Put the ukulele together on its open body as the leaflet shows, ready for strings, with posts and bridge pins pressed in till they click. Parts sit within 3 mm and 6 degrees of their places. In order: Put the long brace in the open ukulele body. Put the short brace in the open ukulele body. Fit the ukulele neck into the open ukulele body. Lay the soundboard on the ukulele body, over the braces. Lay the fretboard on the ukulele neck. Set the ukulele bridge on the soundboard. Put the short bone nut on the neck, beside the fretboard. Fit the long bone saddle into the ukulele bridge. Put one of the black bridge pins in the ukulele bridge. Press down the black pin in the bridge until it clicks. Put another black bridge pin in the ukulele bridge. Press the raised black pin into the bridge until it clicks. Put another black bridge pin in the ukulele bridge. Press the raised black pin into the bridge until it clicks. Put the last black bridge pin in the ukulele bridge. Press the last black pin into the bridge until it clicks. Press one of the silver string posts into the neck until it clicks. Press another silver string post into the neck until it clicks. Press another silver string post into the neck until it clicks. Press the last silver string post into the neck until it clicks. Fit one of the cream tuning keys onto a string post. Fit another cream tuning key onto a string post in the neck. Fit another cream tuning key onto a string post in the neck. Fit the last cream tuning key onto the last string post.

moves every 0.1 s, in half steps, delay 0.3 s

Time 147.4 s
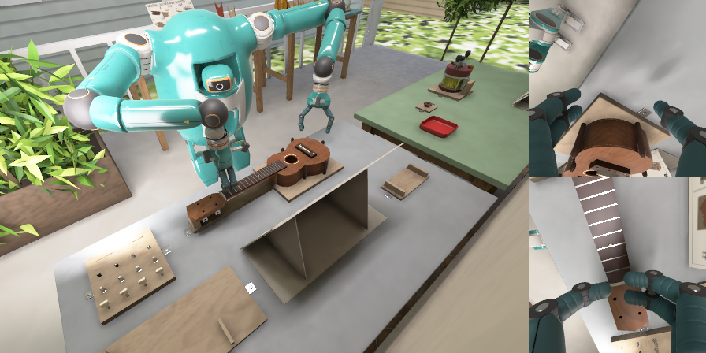C542 R464634387500600498548498412013t500484629i512515631m488514630e389571391 L547645480491596472595500468090t500554645i512447647m488447647e570555561

R401522427500440500500
R403524429500438502500e447490516
R407528430502438502500e459492515
R412532434500440500500
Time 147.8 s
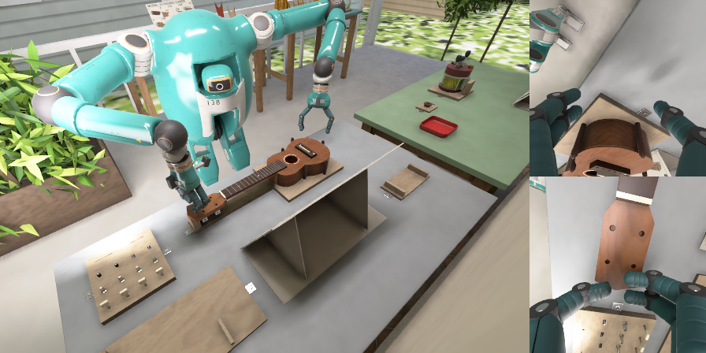C542 R442637371500600498580499440013t500484629i512515631m488514630e371569394 L547645480491596472595500468090t500554645i512447647m488447647e570555560

R427534446500448500500
R447536462500458500500
R471532477500474500500
R484526488
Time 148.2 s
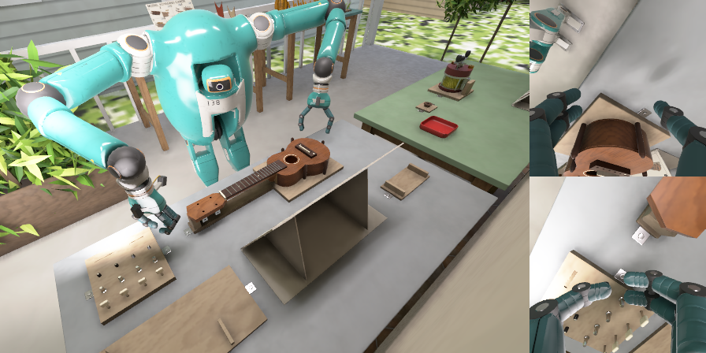C542 R421643355500600499598499482013t500484629i512515631m488514630e361569398 L547645480491596472595500468090t500554645i512447647m488447647e570555561

R493516495498496500500
hold
hold
hold
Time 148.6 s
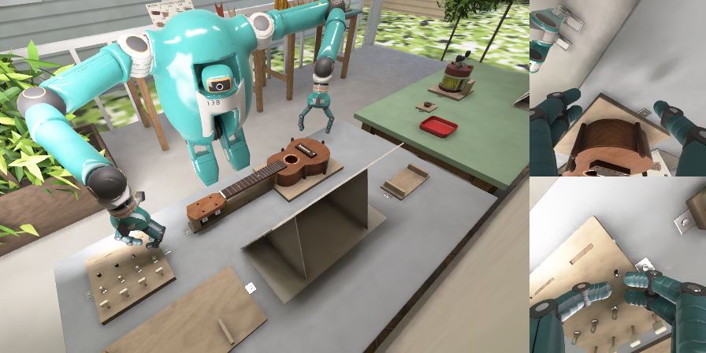C542 R413650349501600499600499503013t500484629i512515631m488514630e360572398 L547645480491596472595500468090t500554645i512447647m488447647e570555560

R500512500
R500522502
R500524502502500502500
R502516500
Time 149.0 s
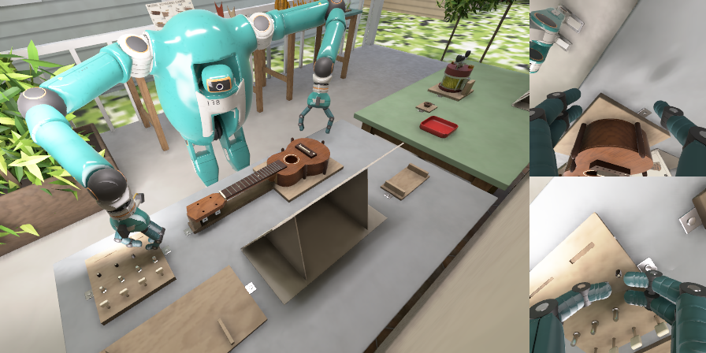C542 R413651349501600499600499504013t500484629i512515631m488514630e360572399 L547645480491596472595500468090t500554645i512447647m488447647e570555560

R502510500500500500500
hold
hold
hold
